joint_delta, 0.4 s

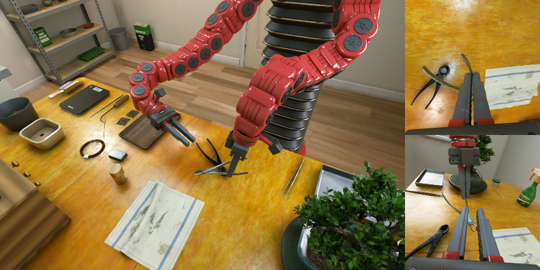R joints 33 19 -4 8 70 -35 78, 674 -125 180, 19 95 -26, 98 -17 12, 14. L joints 23 17 -28 15 -27 -36 -71, 683 25 126, 18 -17 -97, 97 18 15, 3. Torso joints 669. Camera 1035 184 679, -57 -41 -71, -52 85 -7

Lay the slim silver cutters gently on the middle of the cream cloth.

R424529494463432512376500 L527579543414740536410497
